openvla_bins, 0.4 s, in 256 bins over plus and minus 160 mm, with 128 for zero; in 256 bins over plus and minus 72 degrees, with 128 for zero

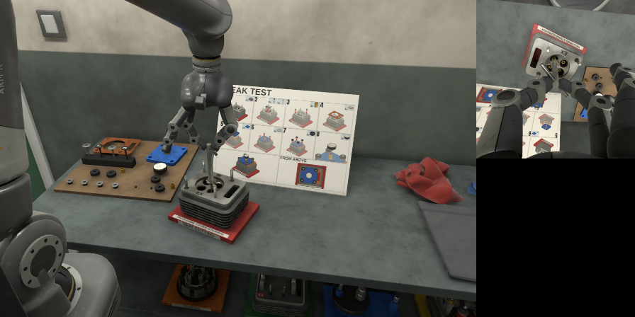R -69 -39 808, -2 85 53, -99 -9 10, 5, tips 0 -16 175, 30 95 177, 0 13 176, -30 99 175. Base. Camera 622, 0 -86 -52

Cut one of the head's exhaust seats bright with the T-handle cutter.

128 144 138 127 129 126 0 128 128 128 128 128 128 128 128 128 128 128 128 128 128 128
